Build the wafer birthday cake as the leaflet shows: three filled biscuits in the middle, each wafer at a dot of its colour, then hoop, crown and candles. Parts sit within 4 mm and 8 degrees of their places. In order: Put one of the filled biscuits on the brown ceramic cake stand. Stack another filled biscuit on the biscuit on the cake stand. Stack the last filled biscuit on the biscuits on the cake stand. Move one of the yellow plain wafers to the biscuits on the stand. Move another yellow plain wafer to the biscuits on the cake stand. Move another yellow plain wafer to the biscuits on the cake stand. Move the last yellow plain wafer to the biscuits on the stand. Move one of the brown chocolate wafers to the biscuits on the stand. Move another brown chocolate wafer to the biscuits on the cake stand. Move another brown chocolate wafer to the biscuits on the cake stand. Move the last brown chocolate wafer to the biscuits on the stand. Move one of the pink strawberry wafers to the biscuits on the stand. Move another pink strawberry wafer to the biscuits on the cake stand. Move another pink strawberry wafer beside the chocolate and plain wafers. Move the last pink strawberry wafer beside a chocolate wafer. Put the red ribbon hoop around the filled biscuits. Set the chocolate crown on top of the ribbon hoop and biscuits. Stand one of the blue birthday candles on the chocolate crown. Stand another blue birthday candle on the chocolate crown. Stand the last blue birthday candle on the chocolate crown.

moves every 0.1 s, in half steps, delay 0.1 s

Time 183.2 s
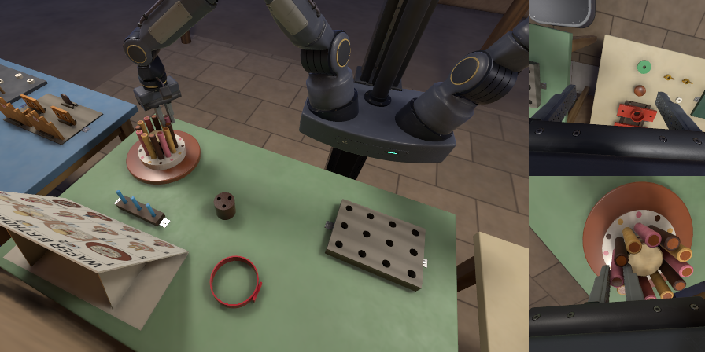C551 R427636406500600500425500434017e490530402 L678603323500600500596500472110e668510392

hold
R501502502
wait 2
R501498502500500500540
R501498502500500500540
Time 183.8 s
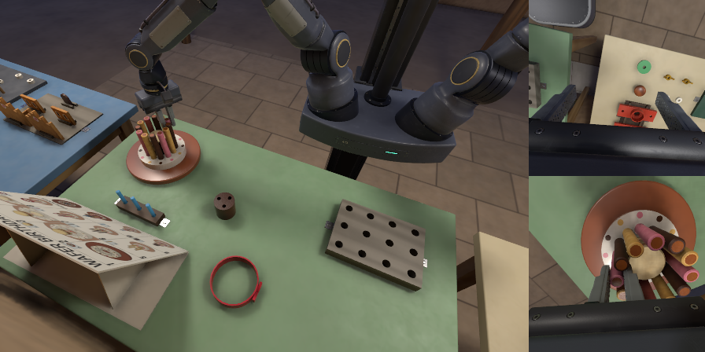C551 R427638406500600500425500434017e489531402 L678603323500600500596500472110e668510392

R501498502500500500540
R501498502500500500540
R501498502500500500540
R501498502500500500540
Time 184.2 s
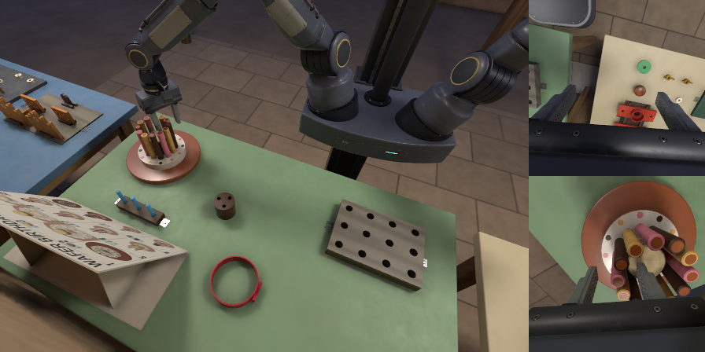C551 R427638406500600500425500434057e489531402 L678603323500600500596500472110e668510392

R501500502500500500540
R501500502500500500536
hold
hold
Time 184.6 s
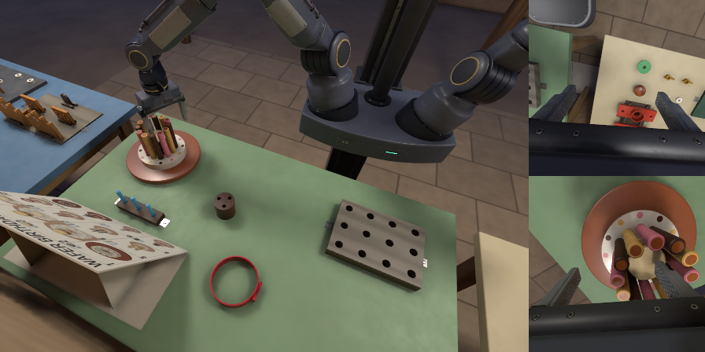C551 R427638406500600500425500434109e489532402 L678603323500600500596500472110e668510392

hold
hold
R501486502
R501466502
R502440499
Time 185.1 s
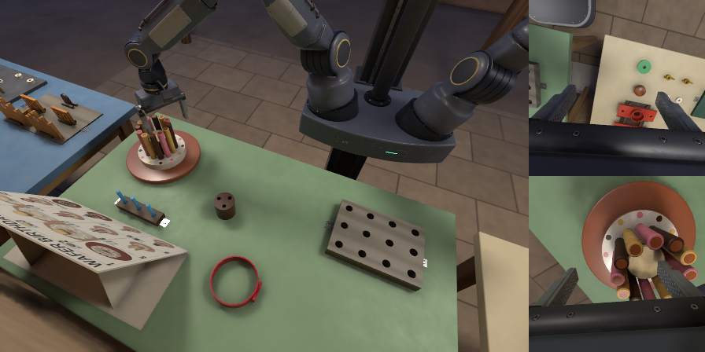C551 R427636406500600500425500434110e490531402 L678603323500600500596500472110e668510392

R505420493
R515426477500496500500
R527456451500492500500
R537488428500490500500
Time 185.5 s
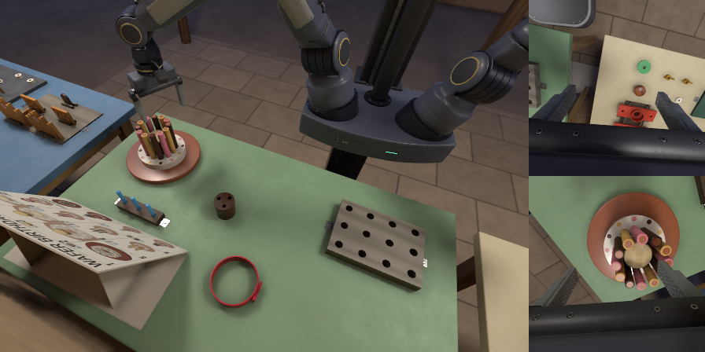C551 R429622402500600500426500433110e496524405 L678603323500600500596500472110e668510392

R544514412500488500500
R549526402500484500500
R551528401500482500500
R549528402500484500500
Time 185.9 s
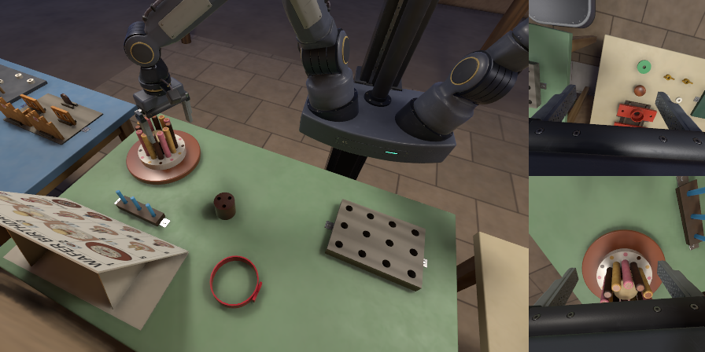C551 R439625383500600500433500425110e502523400 L678603323500600500596500472110e668510392

R549528402499484498500
R549528402499484498500
R549528402500482500500
R548528404500484500500
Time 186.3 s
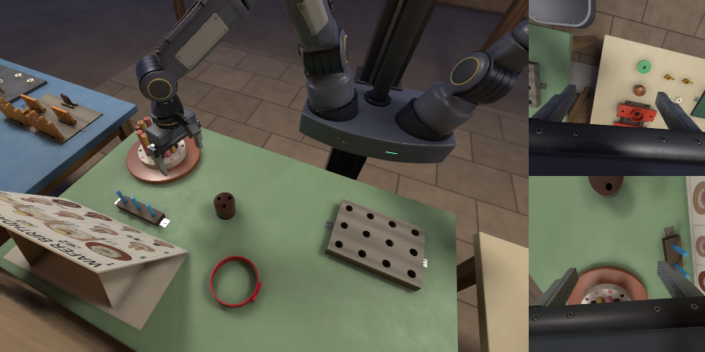C551 R449632362500600500443500418110e506526390 L678603323500600500596500472110e668510392

R549528402498484501500
R549528402498484501500
R549528400499482498500
R548528404499484498500
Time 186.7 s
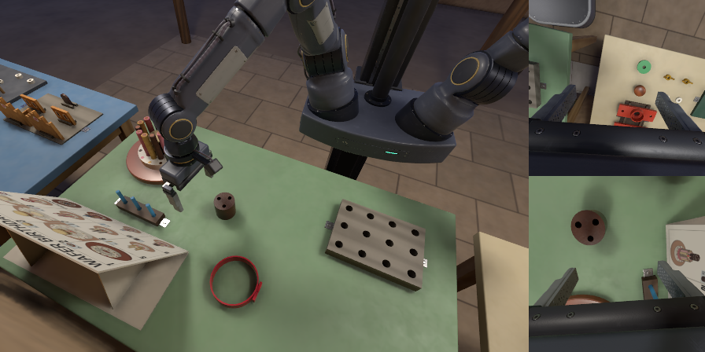C551 R460638341500600501453500412110e511531379 L678603323500600500596500472110e668510392

R549528402498484501500
R548528404498484501500
R549528402500482500500
R546526408500486500500
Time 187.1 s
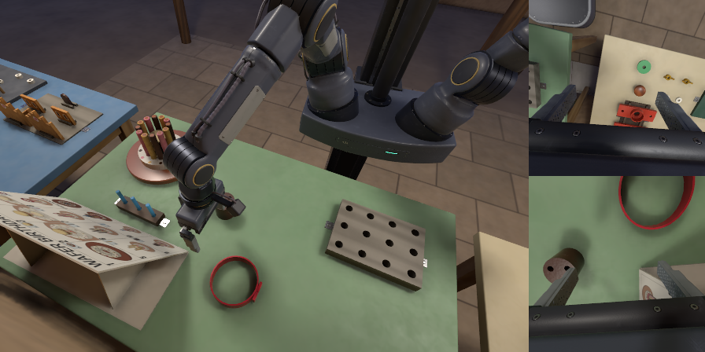C551 R471644319500600501465500406110e515541369 L679603323500600500596500472110e668510392

R546526408497490500500
R539530424497494500500
R525534451
R511528478
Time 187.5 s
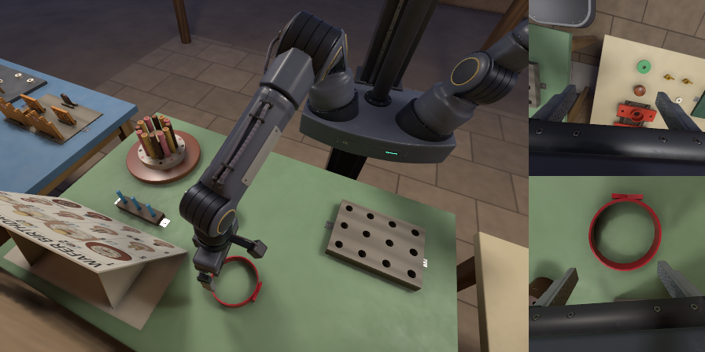C551 R480651302500600500471500404110e519553360 L679603323500600500596500472110e668510392

R502514493
hold
hold
hold
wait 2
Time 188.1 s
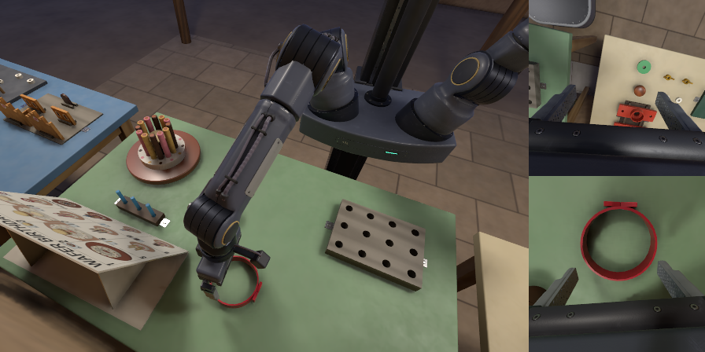C551 R481654300500600500471500404110e519557358 L679603323500600500596500472110e668510392

R498498504
hold
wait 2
R492512499
R485524497
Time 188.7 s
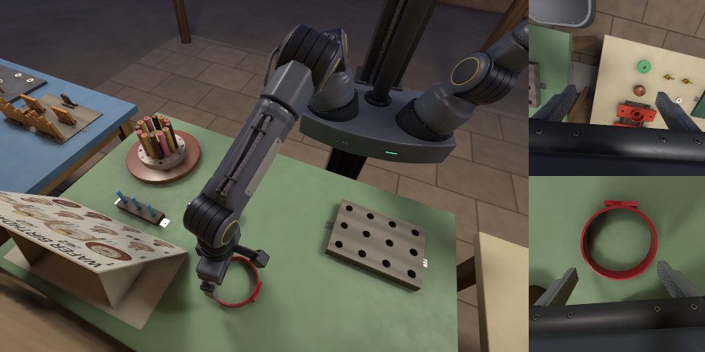C551 R480654300500600500471500404110e519557358 L679603323500600500596500472110e668510392

R487528497
R494526499
R501524502
R503522503
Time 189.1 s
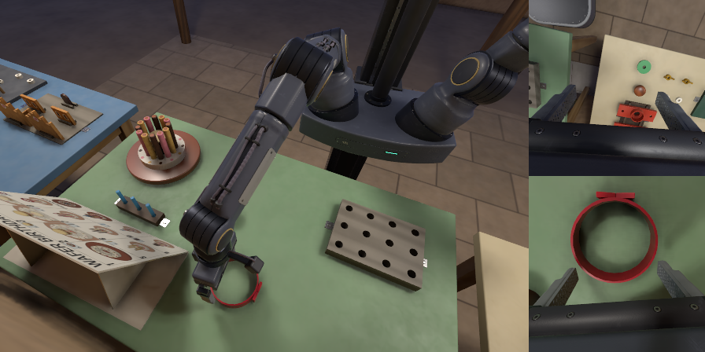C551 R478659299500600500471500404110e516562356 L678603323500600500596500472110e668510392

R500514503
hold
hold
hold
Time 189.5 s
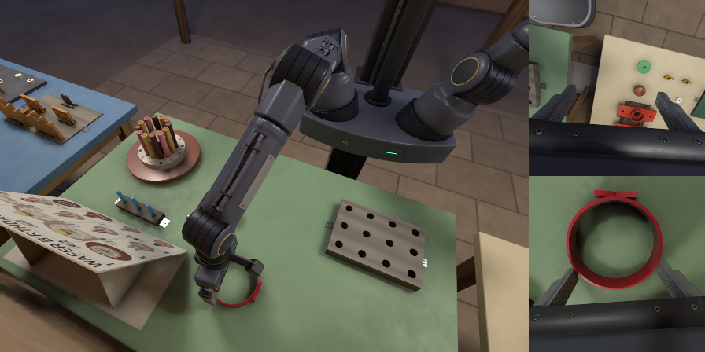C551 R478662299500600500471500404110e516564356 L679603323500600500596500472110e668510392

R501498502500500500492
hold
hold
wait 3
R500488503
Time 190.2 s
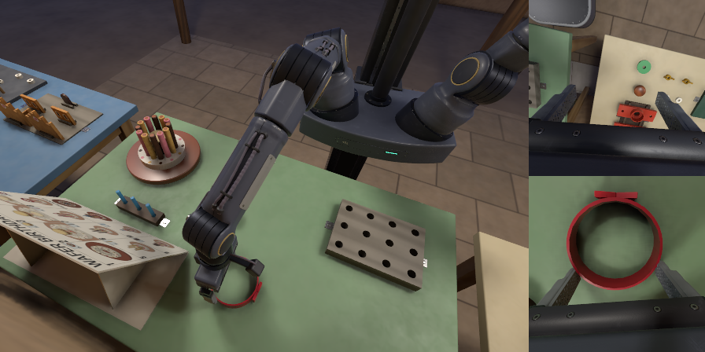C551 R478662299500600500471500404104e516564356 L679603323500600500596500472110e668510392

R498468504500500500497
R491444515500494500500e506466511
R480428532500488500500
R468428552500478500500
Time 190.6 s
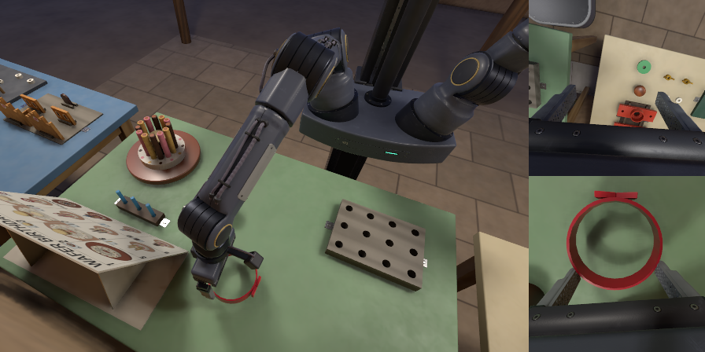C551 R477654301500600500474500404104e517560357 L679603323500600500596500472110e668510392

R457446567500470500500
R453464572500464500500
R453470575500462500500
R455468574500462500500
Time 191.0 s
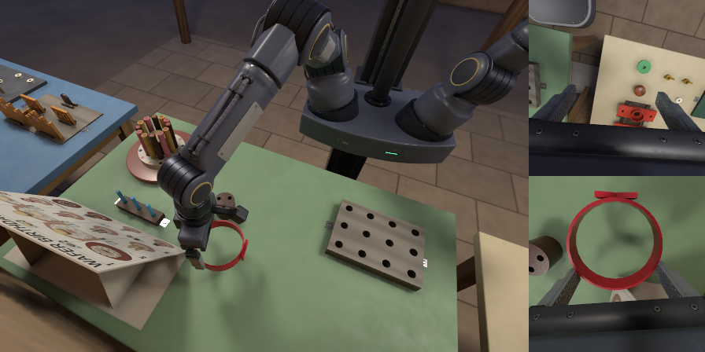C551 R468644315500600500496500400104e513547365 L678603323500600500596500472110e668510393

R455468574502462499500
R455470571502464499500
R455470571500464500500
R455468574500462500500
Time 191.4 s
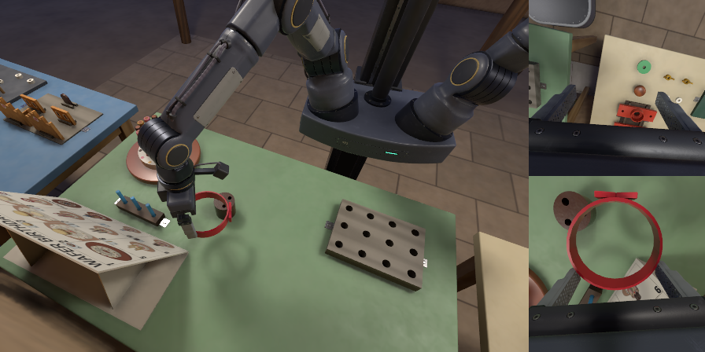C551 R458638329500600500524500403104e506539375 L678603323500600500596500472110e668510392

R456468572500462500500
R455470571500464500500
R453470572500464500500
R456470572501462502500
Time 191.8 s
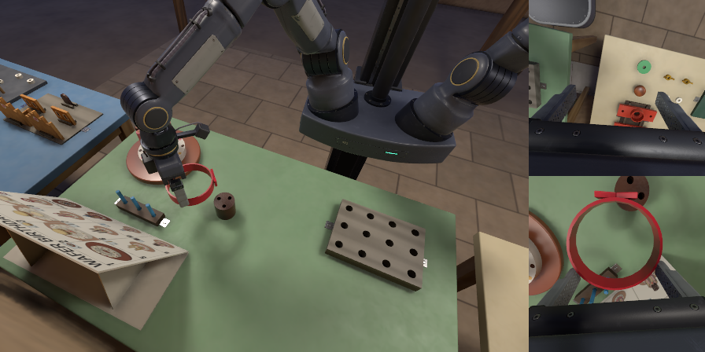C551 R448631345500600499550499413104e501532386 L678603323500600500596500472110e668510392

R456468572501462502500
R458468571500464500500
R455468571500464500500
R455470571502462499500
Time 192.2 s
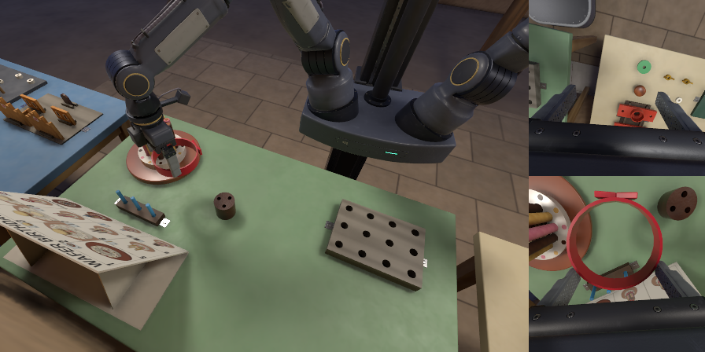C551 R438625360500600500572500430104e496529397 L678603323500600500596500472110e668510392

R455470571502462499500
R455470574500464500500
R458468571498464501500
R456470572500464500500
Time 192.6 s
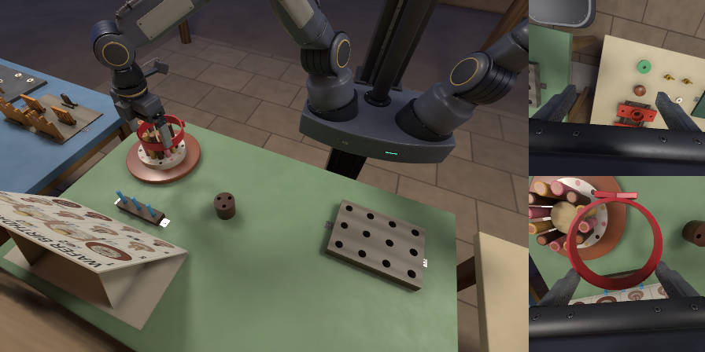C551 R428619375500600500588500452104e492527406 L678603323500600500596500472110e668510392

R453472575501464502500
R458494566501470502500
R469524551500480500500
R483546532500490500500
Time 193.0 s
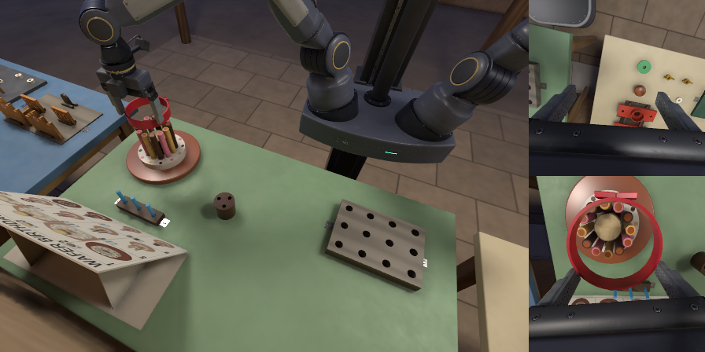C551 R419616389500600500597500475104e489528412 L678603323500600500596500472110e668510392

R493550516
R499538506
R503518500500500500500
hold
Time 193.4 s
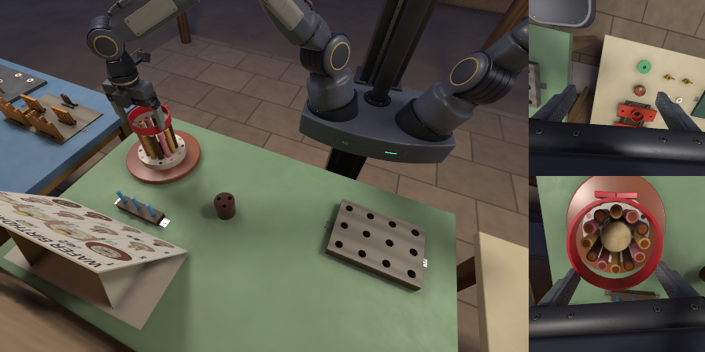C551 R417625391500600500597500477104e485532412 L678603323500600500596500472110e668510392

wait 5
R504498502
hold
hold
hold
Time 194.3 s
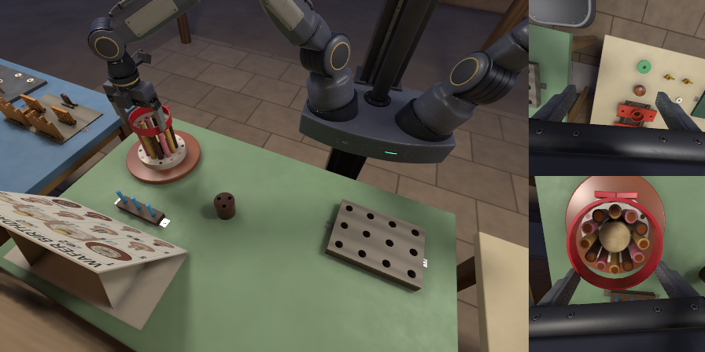C551 R417625391500600500597500477104e485532412 L678603323500600500596500472110e668510392

R501504502
R501510502
R501516502
R501518502
R501528502
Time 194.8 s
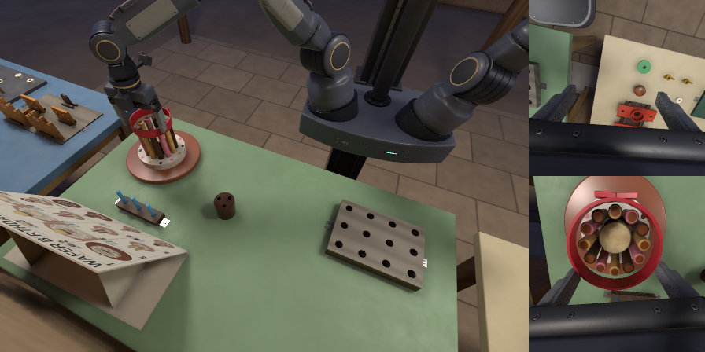C551 R417627391500600500597500477104e484533412 L678603323500600500596500472110e668510392

R501538502
R501542502
R501542502
R501542502
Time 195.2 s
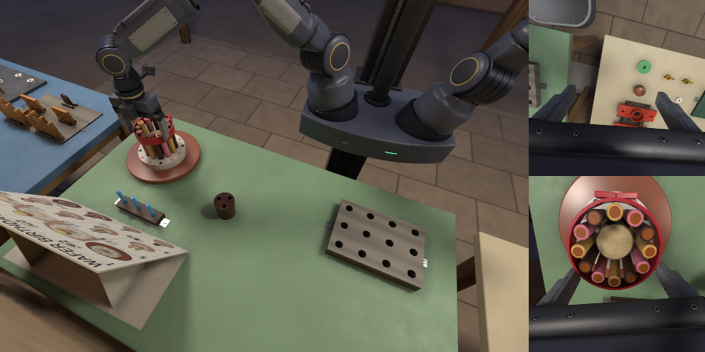C551 R417635391500600500597500477104e482536410 L678603323500600500596500472110e668510392

R501544502
R501544502
R501544502
R501536502
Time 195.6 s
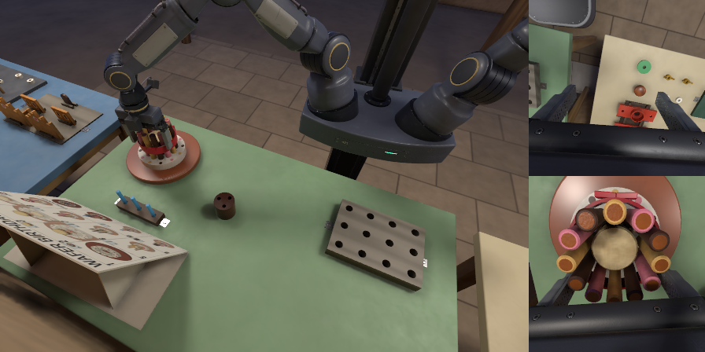C551 R417645391500600500597500477104e478541409 L678603323500600500596500472110e668510392

R503526503e494514489
R503514503
hold
hold
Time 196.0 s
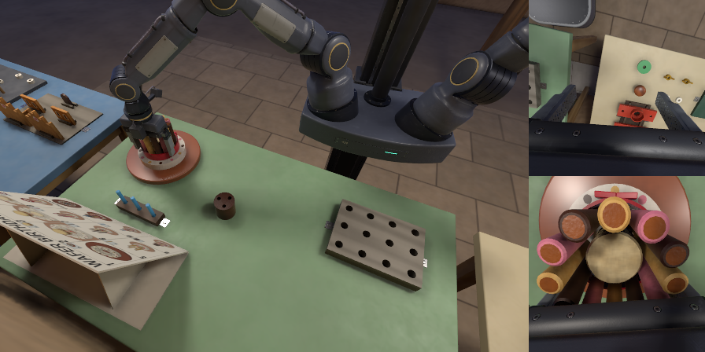C551 R417651392500600500597500477104e477544407 L678603323500600500596500472110e668510392

hold
R500498500500500500506
hold
hold
hold
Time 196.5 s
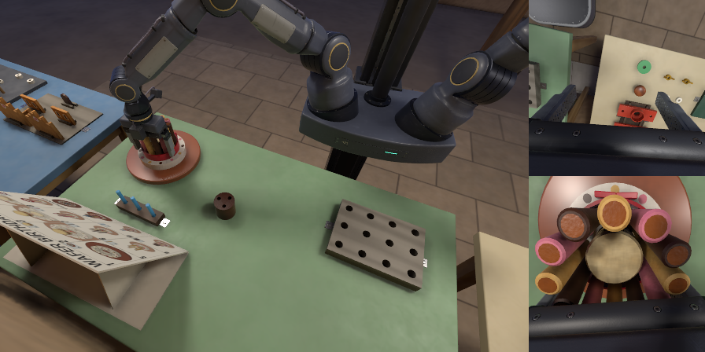C551 R417651391500600500597500477110e477544407 L678603323500600500596500472110e668510392

R503486503
R501468502
R501442502
R503416500
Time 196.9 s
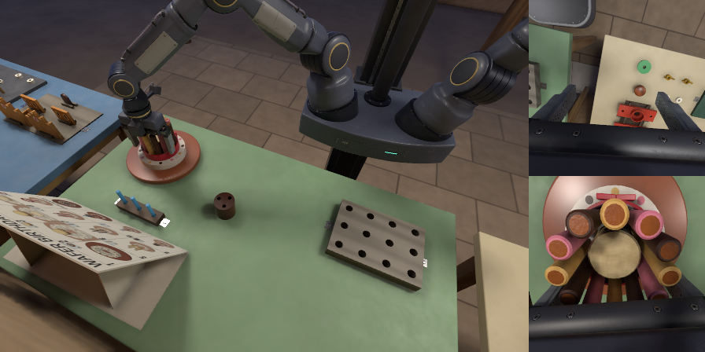C551 R417647391500600500597500477110e477542407 L678603323500600500596500472110e668510392

R504404499
R507404496
R523424487
R543450470
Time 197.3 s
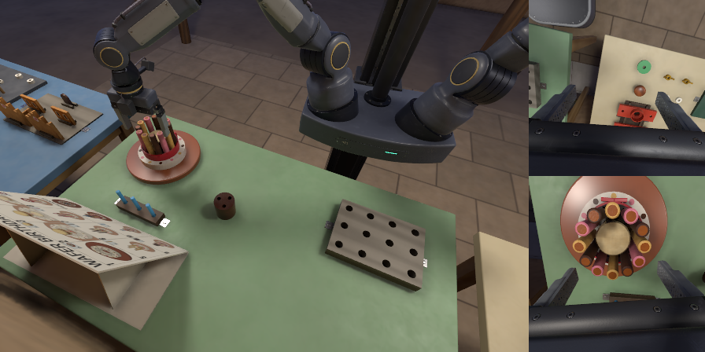C551 R418628391500600500597500477110e484533411 L678603323500600500596500472110e668510392

R562482456
R576506445
R584518439
R584520438
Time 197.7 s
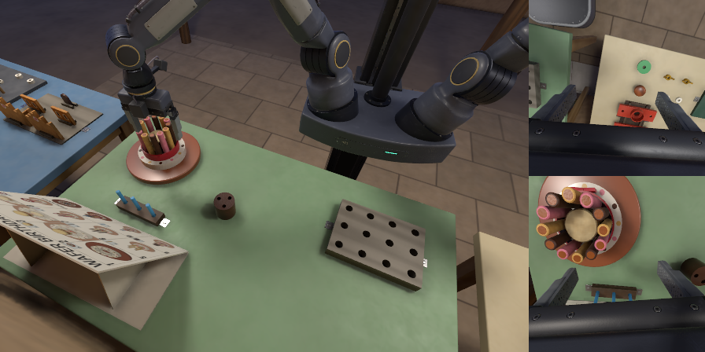C551 R432625380500600500597500477110e491526410 L678603323500600500596500472110e668510392

R586520437
R584520438
R584520438
R586520437
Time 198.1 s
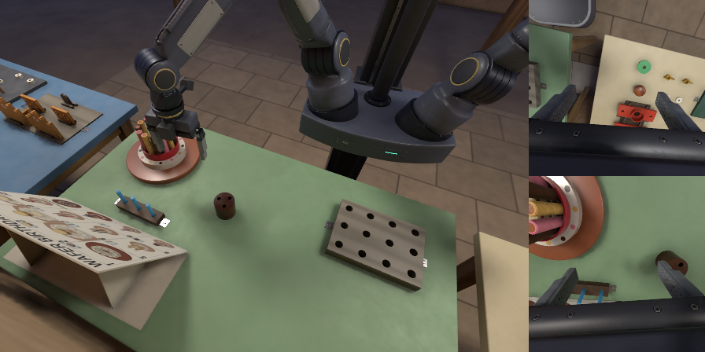C551 R450630367500600500597500477110e497523407 L678603323500600500596500472110e668510392

R584520438
R587520439
R578528444e526504456
R567544452
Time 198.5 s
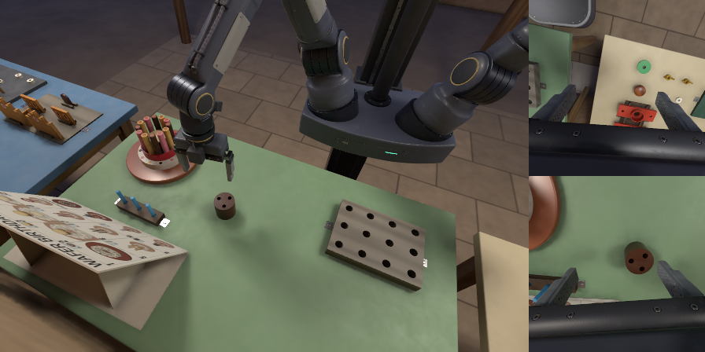C551 R468634354500600500597500477110e503522400 L678603323500600500596500472110e668510392

R547552466
R523550484
R507534496
R501516502
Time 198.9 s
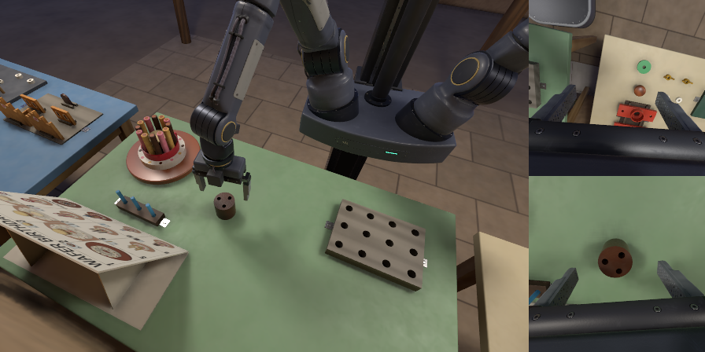C551 R476645348500600501597500477110e505526390 L678603323500600500596500472110e668510392

hold
hold
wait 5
R497508500500500500472
R493520498
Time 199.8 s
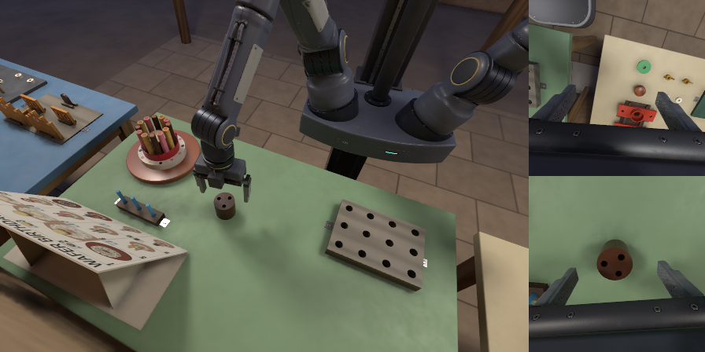C551 R476646348500600500597500477110e504527389 L678603323500600500596500472110e668510392

R493530498
R496534501
R498530501
R501522502
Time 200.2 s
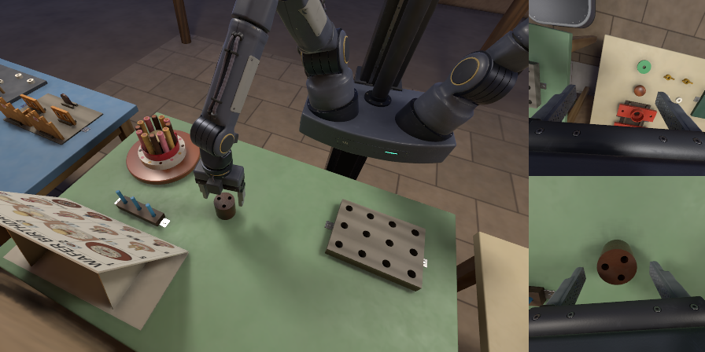C551 R475652347500600500597500477082e502531386 L678603323500600500596500472110e668510392

R501510502
hold
hold
R500498503498500501473
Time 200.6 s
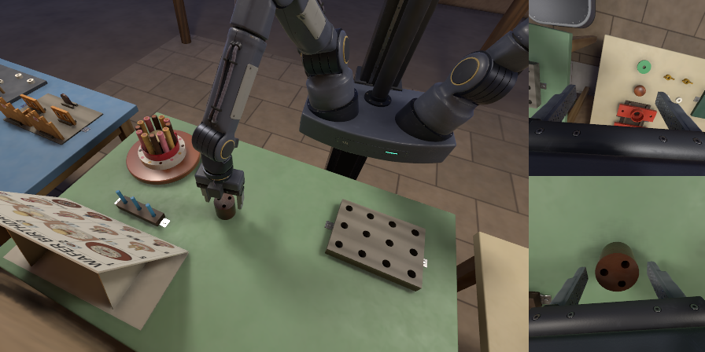C551 R475655347500600500597500477082e502533385 L678603323500600500596500472110e668510392

hold
hold
hold
hold
hold
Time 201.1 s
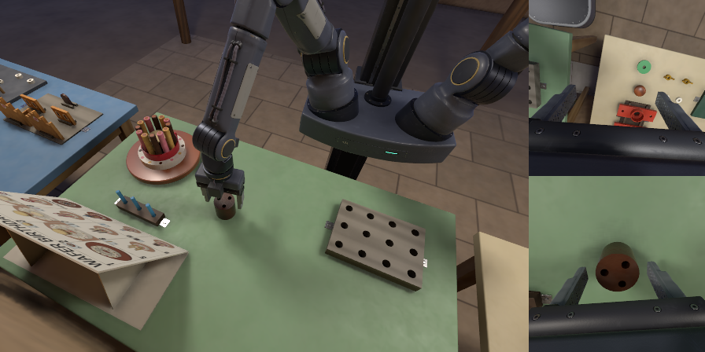C551 R475655347500600500597500477082e502532385 L678603323500600500596500472110e668510392

hold
hold
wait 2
R500496500
R500482500
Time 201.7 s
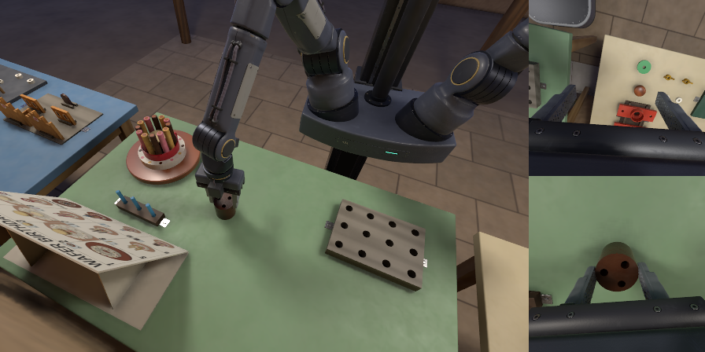C551 R475655347500600500597500477056e502532385 L678603323500600500596500472110e668510392

R500460503
R501430504500502500500
R495408507500506500500
R480406519500510500500
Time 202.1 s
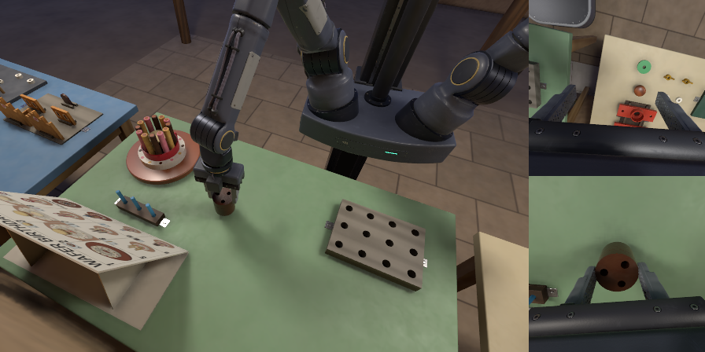C551 R475647347500600500597500477056e504528389 L678603323500600500596500472110e668510392

R462418536500512500500
R445440553500514500500
R433454566500514500500
R429464569502514499500
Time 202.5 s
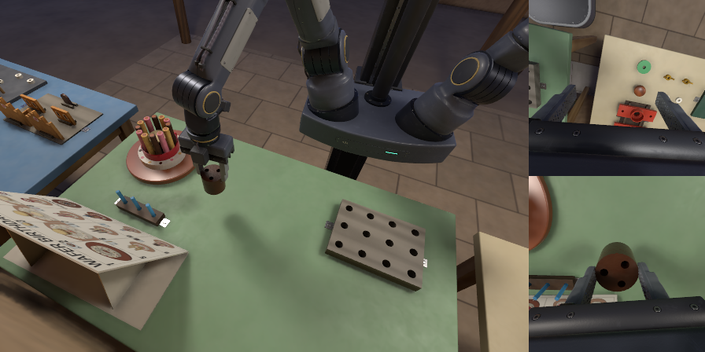C551 R468630354499600500595500469056e505520401 L678603323500600500596500472110e668510392

R428464570500514500500
R429464571500514500500
R428464573500514500500
R429466568500514500500
